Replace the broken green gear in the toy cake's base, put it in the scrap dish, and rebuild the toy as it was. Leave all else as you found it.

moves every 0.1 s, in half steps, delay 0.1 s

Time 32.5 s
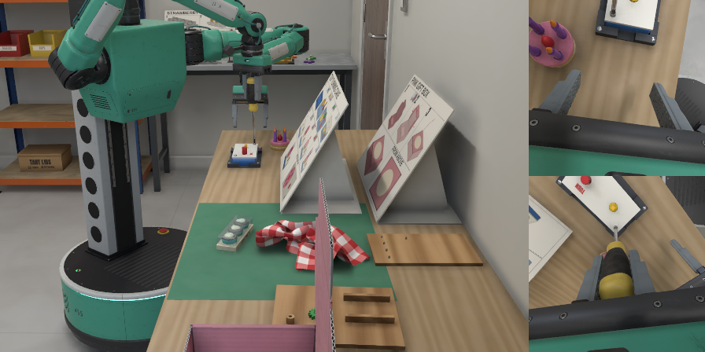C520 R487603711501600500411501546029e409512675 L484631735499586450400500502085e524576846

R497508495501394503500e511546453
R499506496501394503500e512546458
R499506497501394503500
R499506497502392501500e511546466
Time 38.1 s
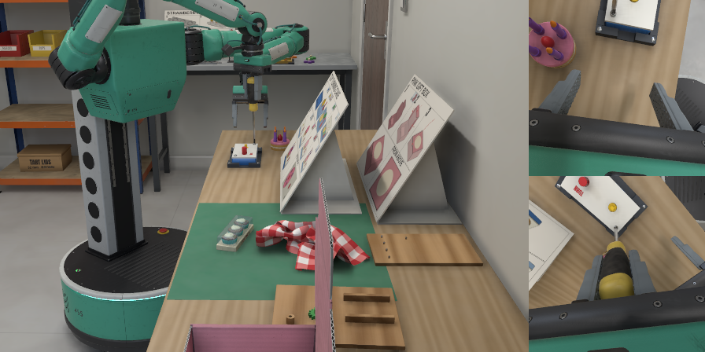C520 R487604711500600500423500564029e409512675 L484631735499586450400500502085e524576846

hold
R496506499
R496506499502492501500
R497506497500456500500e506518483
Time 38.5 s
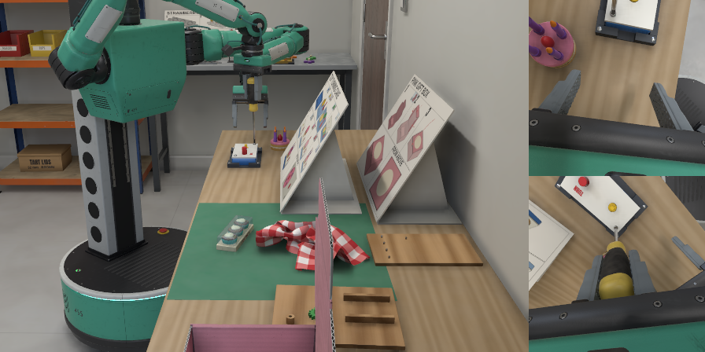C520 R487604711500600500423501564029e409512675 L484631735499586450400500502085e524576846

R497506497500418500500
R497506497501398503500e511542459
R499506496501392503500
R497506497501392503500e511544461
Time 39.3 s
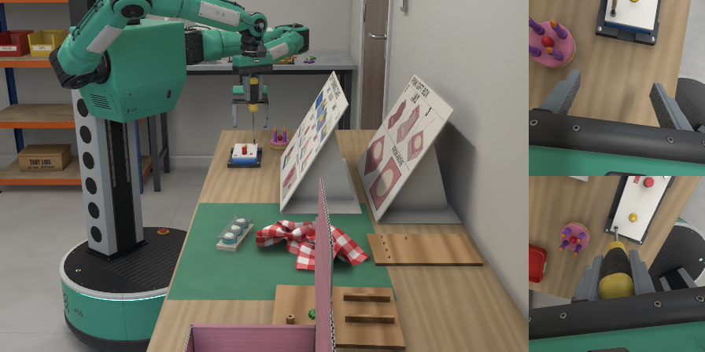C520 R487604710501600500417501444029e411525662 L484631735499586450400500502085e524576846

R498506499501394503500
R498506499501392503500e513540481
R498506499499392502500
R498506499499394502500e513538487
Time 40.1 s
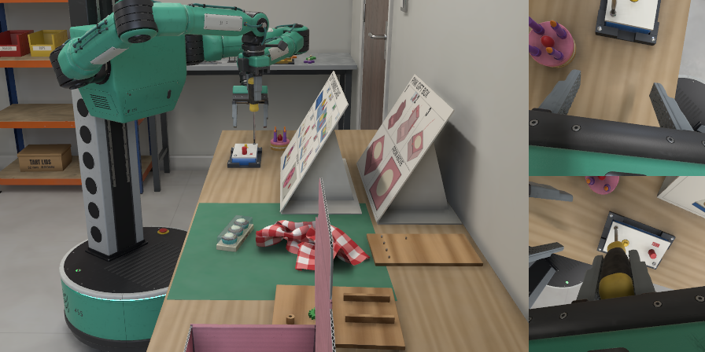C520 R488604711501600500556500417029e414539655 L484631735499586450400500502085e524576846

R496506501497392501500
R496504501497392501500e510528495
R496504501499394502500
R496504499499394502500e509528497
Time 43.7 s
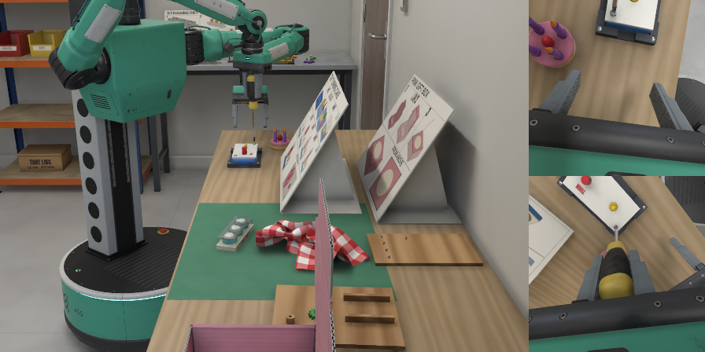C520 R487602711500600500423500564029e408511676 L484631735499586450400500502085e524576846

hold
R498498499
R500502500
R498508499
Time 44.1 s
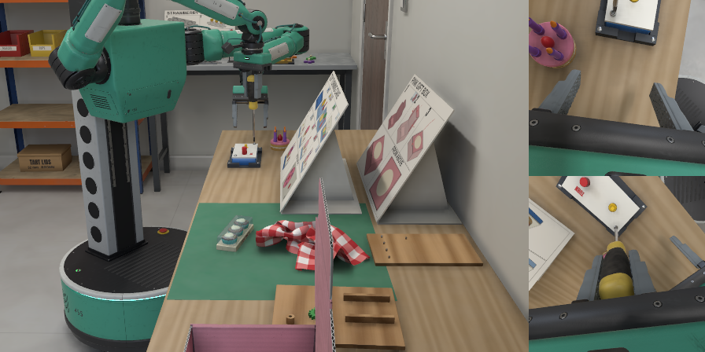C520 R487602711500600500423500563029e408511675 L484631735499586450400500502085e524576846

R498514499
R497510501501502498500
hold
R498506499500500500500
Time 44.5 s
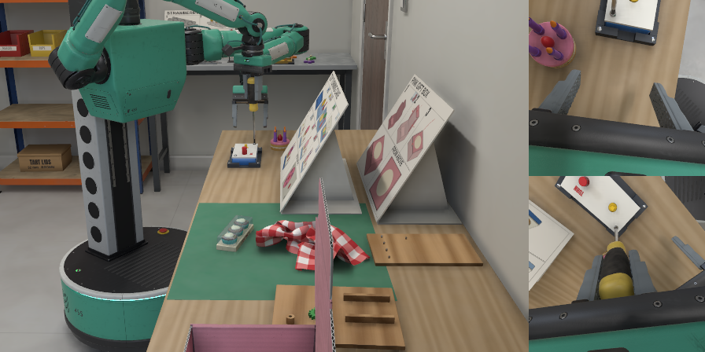C520 R487603711500600500423500564029e409512675 L484631735499586450400500502085e524576846

R498506499
hold
R496506499500492500500e504502501
R496506499500456500500e505516485
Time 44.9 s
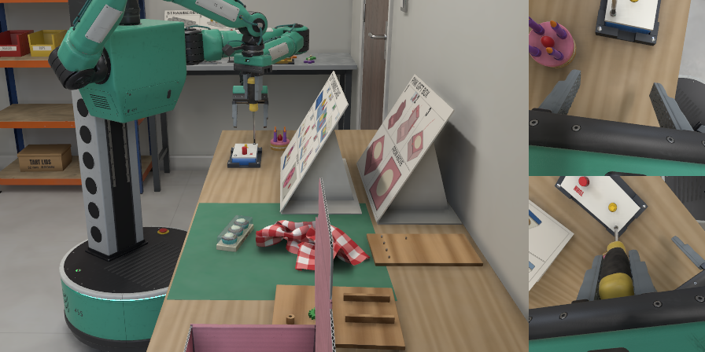C520 R487603711500600500423500563029e409512675 L484631735499586450400500502085e524576846

R496506499500418500500
R497506497502398501500e510542457
R499506497502394501500
R499506497502394501500
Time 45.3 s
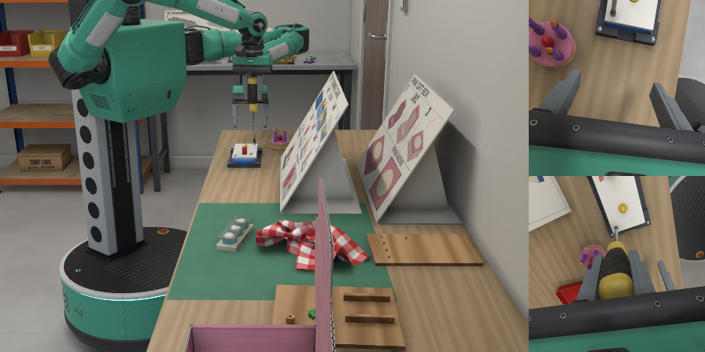C520 R487603711500600500400500509029e410516670 L484631735499586450400500502085e524576846

R498506499499394502500e511544466
R498506499501394503500e511540472
R498506499501392503500
R498506499501392503500e511544474
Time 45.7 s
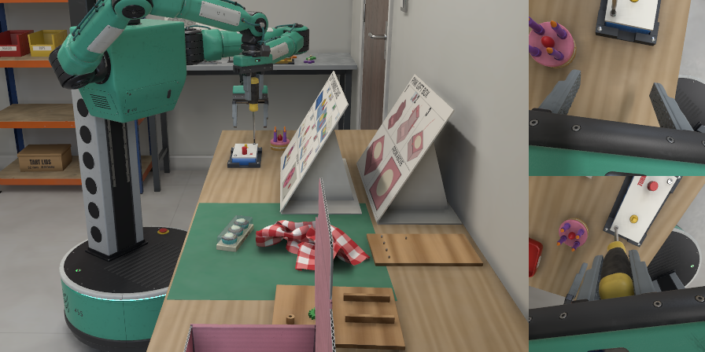C520 R488603711500600500423500436029e411524663 L484631735499586450400500502085e524576846

R498506499501392503500
R498506499501394503500e511540480
R498506499499394502500
R497506501499394502500e511538485
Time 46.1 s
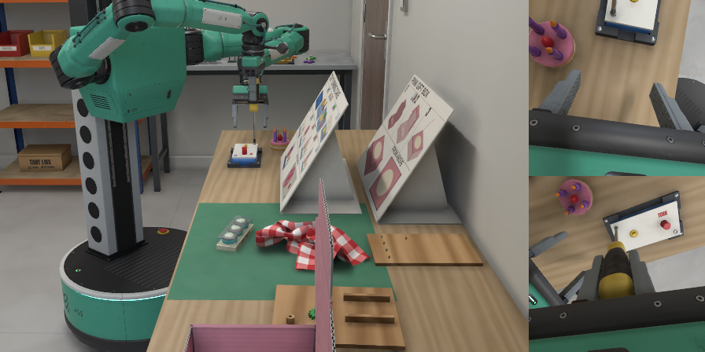C520 R488603711501600500501500400029e413534657 L484631735499586450400500502085e524576846

R498506499499394502500
R498506499499392502500e510534489
R498504499499392502500
R496504501499394502500e508530490
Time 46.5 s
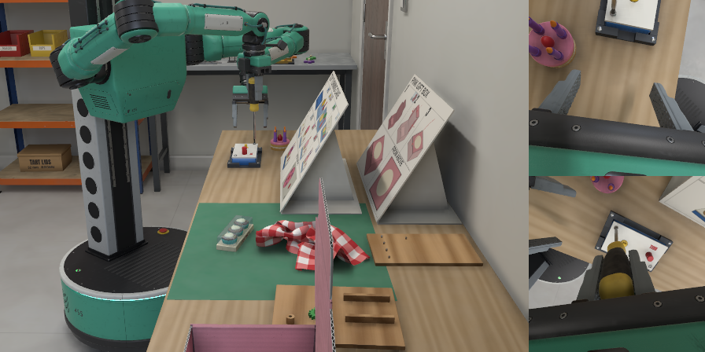C520 R488603711500600500564500423029e415539655 L484631735499586450400500502085e524576846

R496506501499392502500
R496504501500392500500e509530492
R496504501500392500500
R496504501498394499500e509526497
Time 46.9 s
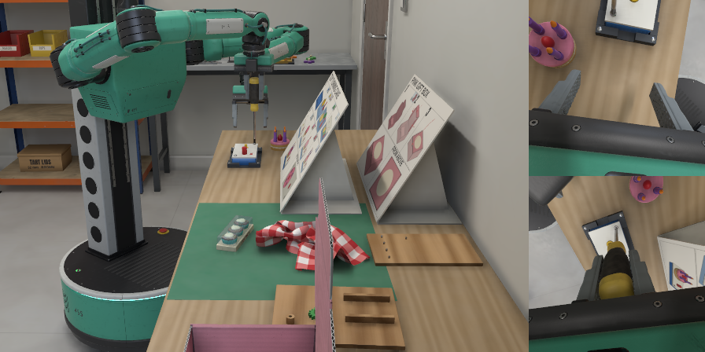C520 R488603711500600501600500491029e416545653 L484631735499586450400500502085e524576846

R496504501498394499500
R496504499500392500500e508526496
R496504499500400500500
R496494499500440500500
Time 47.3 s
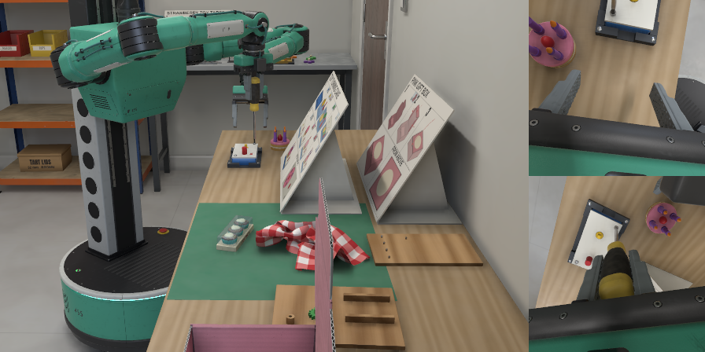C520 R488603712500600500577500563029e417550652 L484631735499586450400500502085e524576846

R498486499498490499500
R498486499498544499500e498482506
R498492499498584499500e497476508
R498496499499602497500e497476508
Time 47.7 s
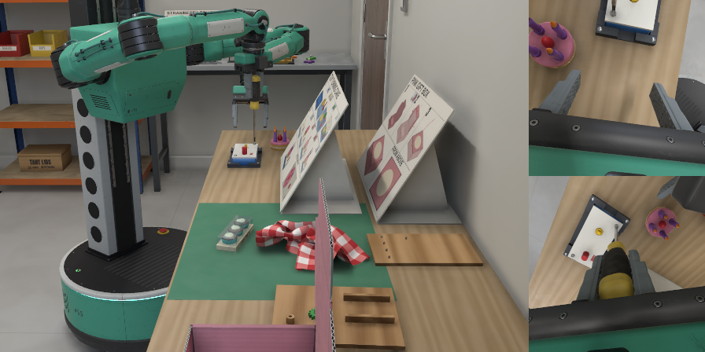C520 R488602712500600500581500558029e417550652 L484631735499586450400500502085e524576846

R498498499501604498500
R498498499500604500500e497478508
R499498497500604500500
R499496497501604498500e495476509
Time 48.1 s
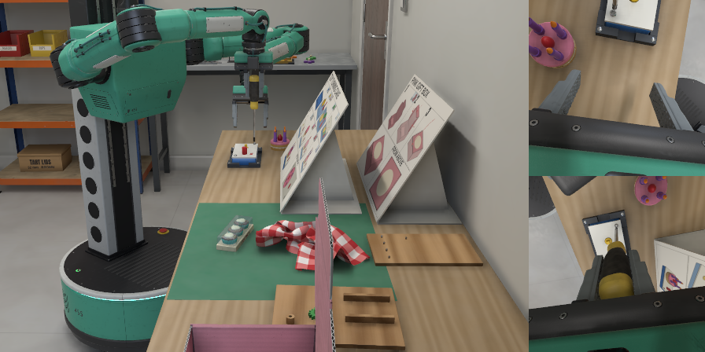C520 R488602711500600500599500485029e416544653 L484631735499586450400500502085e524576846

R497498497500604500500
R497498497500604500500e494474511
R497498497498606499500
R496498499499604497500e494470513
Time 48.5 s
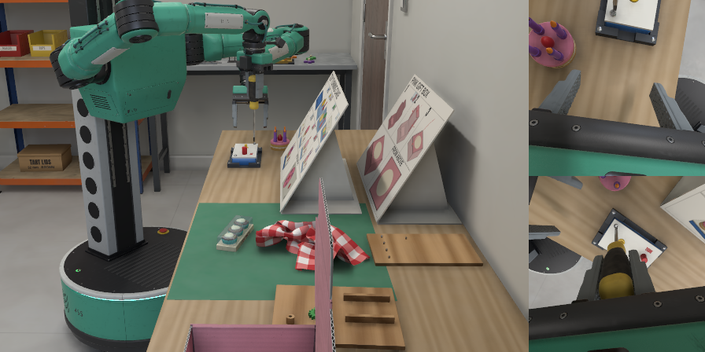C520 R488602711500600500560500420029e415539655 L484631735499586450400500502085e524576846

R496498499501604498500
R494496498501604498500e494472513
R494498498500604500500
R496498499500604500500e494468519
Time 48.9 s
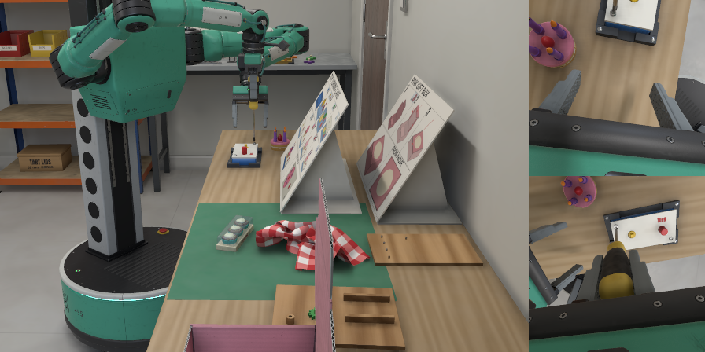C520 R488602710500600500487500401029e413532658 L484631735499586450400500502085e524576846

R496498499500606500500
R496496501499604497500e494466523
R494498500499604497500
R494498500501604498500e493466527
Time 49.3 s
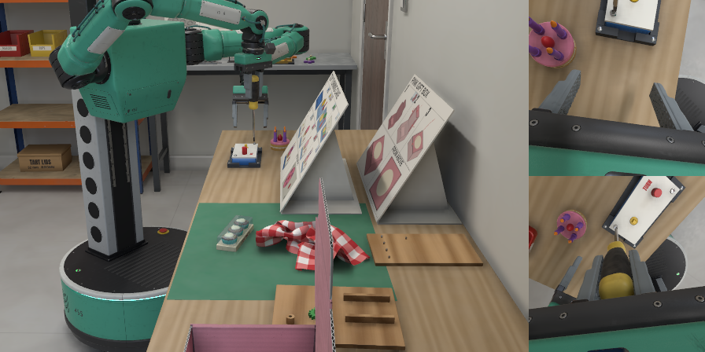C520 R487602711500600500421500439029e411525662 L484631735499586450400500502085e524576846

R496498501500604500500
R497496503500606500500e496464537
R497496503501606498500
R496496501499604497500e495466540
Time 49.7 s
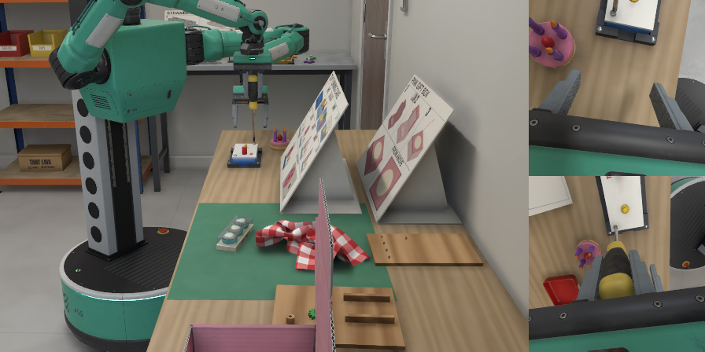C520 R487602711500600500401500513029e410517669 L484631735499586450400500502085e524576846

R496498501498596499500
R497498501500560500500
R498498499500522500500
hold
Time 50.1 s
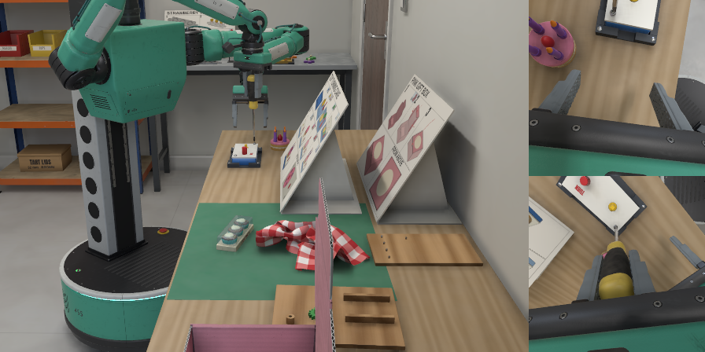C520 R487602711500600500423500564029e408511676 L484631735499586450400500502085e524576846

hold
R497508501
R497516501
R497512501
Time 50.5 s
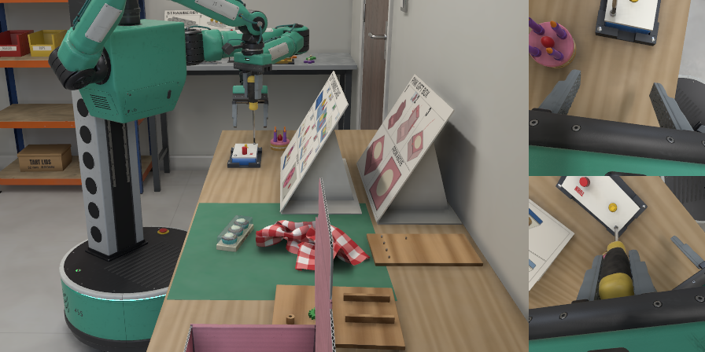C520 R487603711500600500423500564029e409511676 L484631735499586450400500502085e524576846

hold
hold
hold
R499506497500456500500e506516483
R497506497502414501500
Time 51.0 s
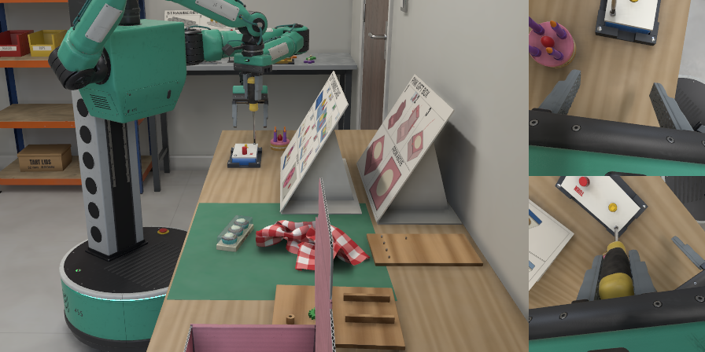C520 R487603711500600500423500564029e409511676 L484631735499586450400500502085e524576846

R497506495502396501500e509542454
R499506497502394501500
R499506497502392501500e511544461
R499506497502392501500
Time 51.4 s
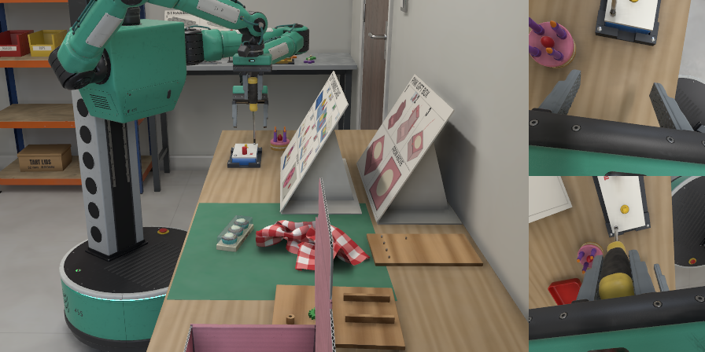C520 R487603711500600500400500500029e410518668 L484631735499586450400500502085e524576846

R498506499502394501500e511544468
R498506499501392503500
R500506500501392503500e514544475
R500504500501394503500
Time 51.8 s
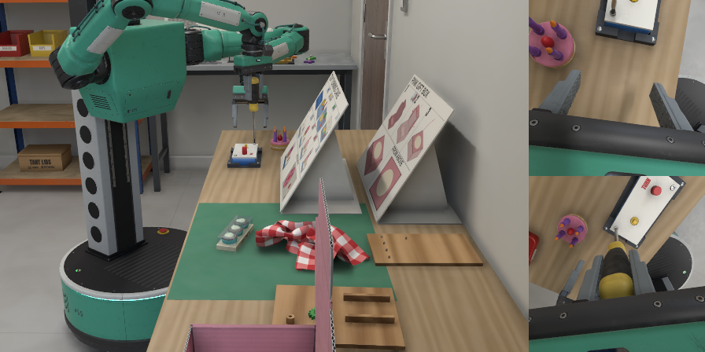C520 R488603711501600500430500429029e412526662 L484631735499586450400500502085e524576846

R498504499501392503500e513542479
R497504501502392501500
R497504501500392500500e511538485
R497504501499394502500
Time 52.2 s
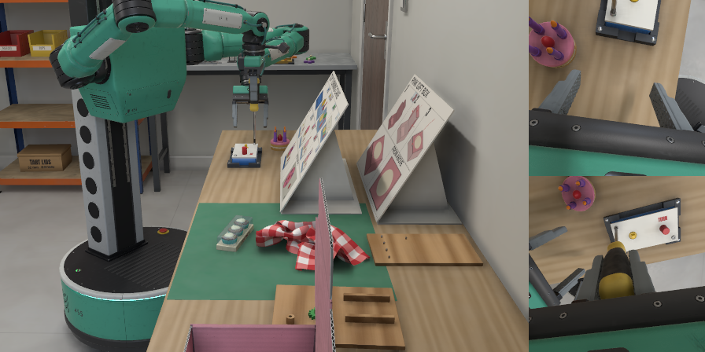C520 R488603711501600500501500400029e413533657 L484631735499586450400500502085e524576846

R497504501499394502500e510534489
R498504499501394503500
R496504501501392503500e509532490
R496504501500392500500
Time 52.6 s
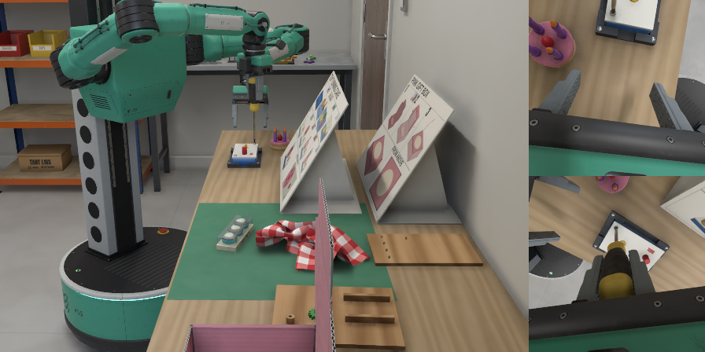C520 R488603711500600500571500430029e415540655 L484631735499586450400500502085e524576846

R496504501500392500500e509530492
R496504501499394502500
R496504501500394500500e508528494
R496504501500394500500
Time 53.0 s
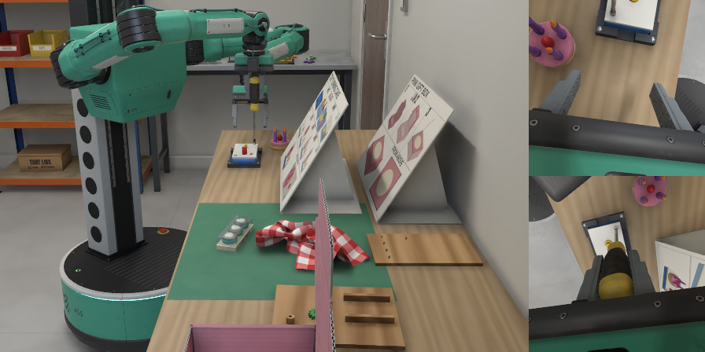C520 R488603712500600500600500501029e416546653 L484631735499586450400500502085e524576846

R496504499500392500500e506528494
R496502499500400500500
R496494499500440500500
R496486499501490498500
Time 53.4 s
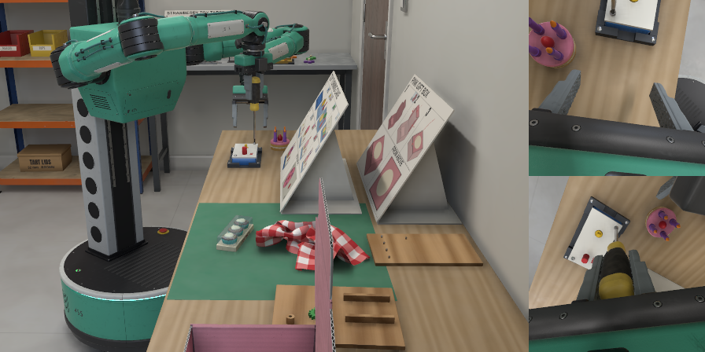C520 R488603712500600500568500574029e417551652 L484631735499586450400500502085e524576846

R498486499499544497500e497482503
R498492499498582499500e497476508
R500496500500600500500e497478508
R501498498500604500500
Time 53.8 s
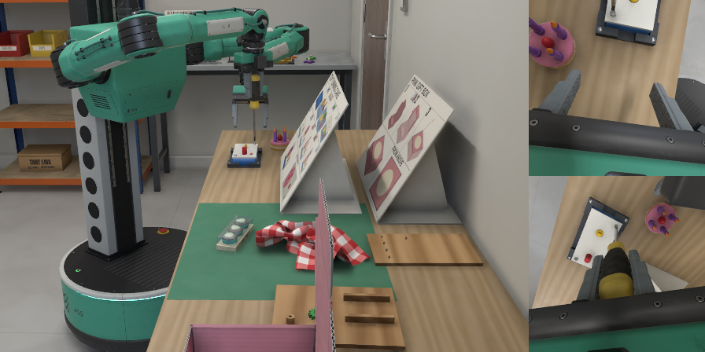C520 R488601712500600499586500551029e417548653 L484630735499586450400500502085e524576846

R499496497500606500500e496476507
R497498497500604500500
R499498497499604497500e495476509
R499498497499604497500
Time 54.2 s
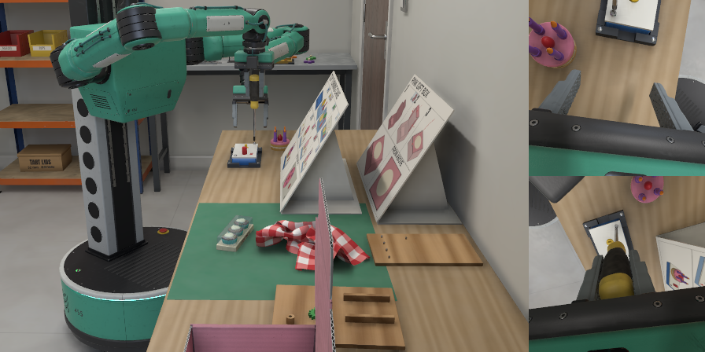C520 R488602711500600500594500467029e415541654 L484631735499586450400500502085e524576846

R496498499500606500500e494474511
R497498497500604500500
R497498497500604500500e494472513
R495498496501604498500
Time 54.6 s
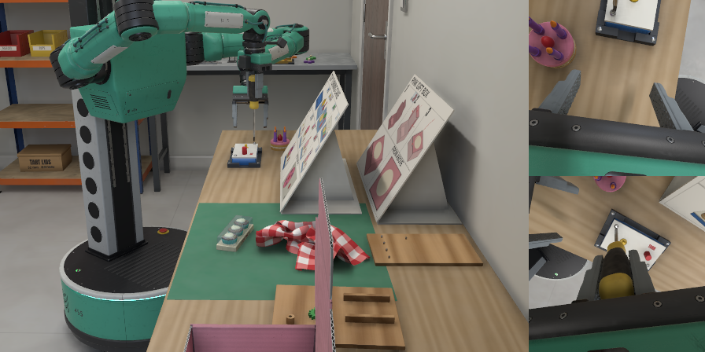C520 R488602711500600500551500414029e414537656 L484631735499586450400500502085e524576846

R494496498499604497500e493470515
R494498498500604500500
R496498499500604500500e496468520
R496498499500604500500
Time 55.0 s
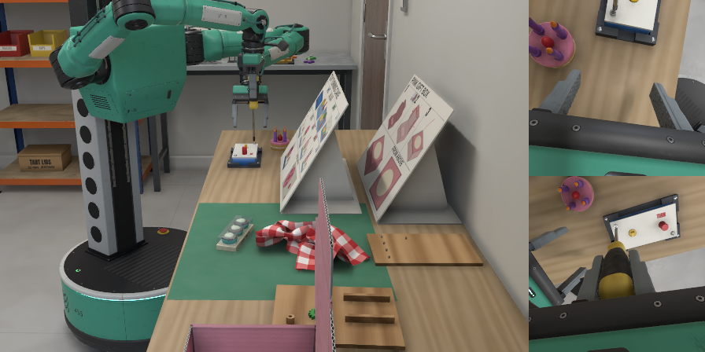C520 R488602711500600500477500403029e412530659 L484631735499586450400500502085e524576846

R494496500498604499500e494466523
R494498500499606497500
R496496501499604497500e492464529
R496498501501604498500
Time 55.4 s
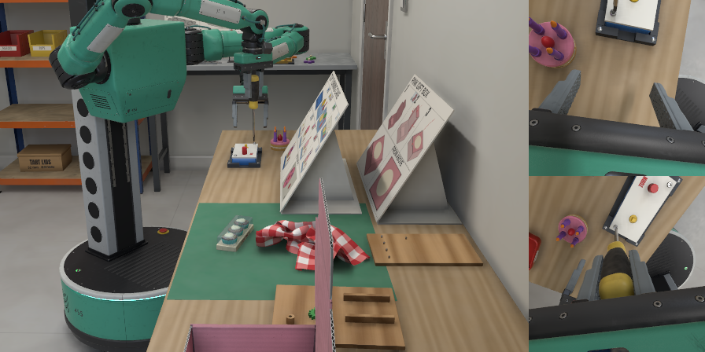C520 R487602711500600500415500447029e411522664 L484631735499586450400500502085e524576846

R496498501501604498500e495466534
R496498501500604500500
R497496503500604500500e498464544
R497496503498598499500
